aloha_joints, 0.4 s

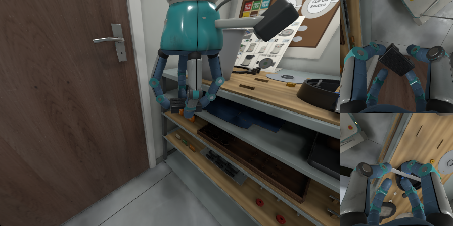R joints 137 77 -111 111 119 -79 122, 427 -267 283, 21 1 -98, 33 -94 7, 26, tips 0 -20 123, 20 0 124, 0 20 123, -20 0 123. L joints 107 23 -90 100 -76 71 -81, 356 -26 72, 1 0 -100, -100 -6 -1, 47, tips 0 31 123, 30 0 123, 0 -30 123, -31 0 124. Torso joints 410. Base. Head 0 32. Camera 167 0 165, 85 0 -52, 0 -100 0
[1.875, 0.405, -1.578, 1.751, -1.334, 1.242, -1.418, 0.37, 0.000, 0.031, 0.123, 0.030, 0.000, 0.123, 0.000, -0.030, 0.123, -0.031, 0.000, 0.124, 2.391, 1.336, -1.932, 1.934, 2.073, -1.373, 2.131, 0.20, 0.000, -0.020, 0.123, 0.020, 0.000, 0.124, 0.000, 0.020, 0.123, -0.020, 0.000, 0.123, 0.410, 0.000, 0.000, 0.000, 0.000, 0.550]

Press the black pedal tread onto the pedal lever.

[1.875, 0.403, -1.578, 1.748, -1.334, 1.243, -1.423, 0.38, 0.000, 0.031, 0.123, 0.020, 0.000, 0.119, 0.000, -0.030, 0.123, -0.020, 0.000, 0.121, 2.390, 1.341, -1.932, 1.936, 2.072, -1.374, 2.129, 0.20, 0.000, -0.020, 0.123, 0.020, 0.000, 0.124, 0.000, 0.020, 0.123, -0.020, 0.000, 0.123, 0.410, 0.032, 0.005, -0.193, 0.000, 0.550]
